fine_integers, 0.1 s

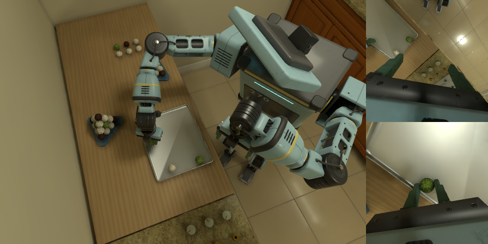R 515 -354 29, 1 -1 -100, -42 91 -1, 34. L 431 -3 325, 0 0 -100, 0 100 0, 110. Base. Camera 813 77 1151, -37 -29 -88, -62 79 -1
51523,-35424,2856,-6757,30641,-155,3359,43119,-344,32548,15,-31403,-52,11000,0,0,0

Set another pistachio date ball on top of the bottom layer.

51264,-35605,3956,-6769,30637,-163,3219,43120,-338,32570,14,-31402,-51,11000,8,-13,-4
